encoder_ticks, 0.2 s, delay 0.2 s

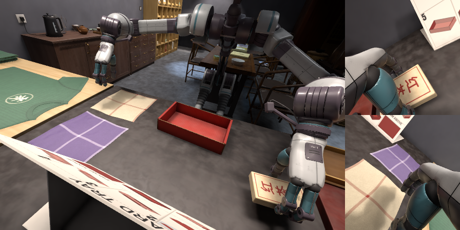R joints 61 80 -28 111 72 -62 16, 676 -486 940, -2 -2 -100, 98 19 -3, 75, tips 21 10 153, 30 105 154, 6 106 154. L joints 93 41 -56 81 44 -71 40, 937 296 893, 2 0 -100, -99 -12 -2, 80, tips 22 -5 153, 30 -104 155, 6 -105 154. Torso joints 395. Base. Camera 1273 85 1271, -78 -27 -56, -38 92 10
2738,2956,1733,3307,2873,1344,2231,75,21,10,153,30,105,154,6,106,154,3109,2518,1409,2971,2547,1239,2507,80,22,-5,153,30,-104,155,6,-105,154,395,0,0,2048

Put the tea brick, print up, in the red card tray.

2736,2956,1732,3307,2873,1346,2231,74,21,11,153,30,105,154,6,106,155,3127,2539,1417,3021,2620,1236,2415,65,23,-26,153,30,-91,154,6,-97,154,397,0,0,2048
